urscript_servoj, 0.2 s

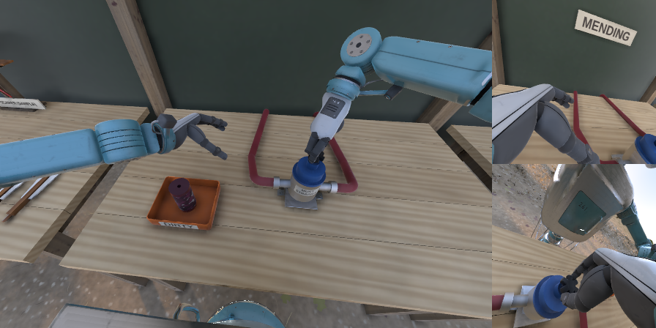R joints 106 25 -101 68 136 -95 -103, 485 -131 194, 0 0 -100, -82 57 0, 15, tips 15 25 124, 16 68 125, 6 43 71. L joints 74 62 -77 128 32 -39 118, 506 109 203, 17 -80 -57, -98 -20 -1, 96, tips 15 12 123, 21 -106 124, 4 -106 126. Torso joints 290. Base. Camera 152 8 522, 65 7 -76, 11 -99 0
servoj([1.8529, 0.4363, -1.7603, 1.1851, 2.3658, -1.6511, -1.7981]) # right
rq_move(215) # right
set_thumb([0.015, 0.025, 0.124]) # right
set_index([0.016, 0.068, 0.125]) # right
set_middle([0.006, 0.043, 0.071]) # right
servoj([1.2998, 1.0791, -1.3523, 2.2358, 0.5639, -0.6833, 2.0582]) # left
rq_move(0) # left
set_thumb([0.015, 0.012, 0.123]) # left
set_index([0.021, -0.106, 0.124]) # left
set_middle([0.004, -0.106, 0.126]) # left
set_torso([0.290])
set_base([0.000, 0.000, 0.0000])

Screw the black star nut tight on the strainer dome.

servoj([1.8889, 0.6109, -1.7860, 1.4147, 2.3670, -1.3274, -1.3881]) # right
rq_move(254) # right
set_thumb([0.017, 0.044, 0.119]) # right
set_index([0.018, 0.049, 0.120]) # right
set_middle([0.006, 0.043, 0.069]) # right
set_thumb([0.015, 0.013, 0.124]) # left
set_index([0.021, -0.106, 0.125]) # left
set_middle([0.004, -0.105, 0.126]) # left
set_base([0.000, 0.000, 0.0001])
